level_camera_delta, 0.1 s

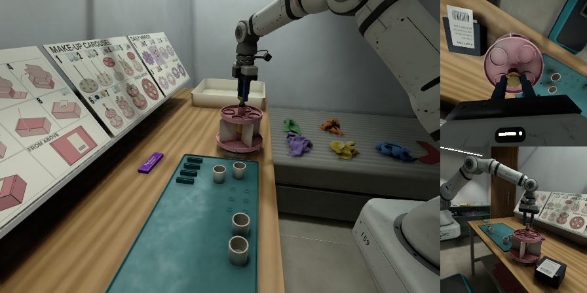R 94 256 841, 0 100 0, 39 0 -92, 30. Camera 483, 1 50 87, 100 -2 0

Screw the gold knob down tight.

R501499500499556499470
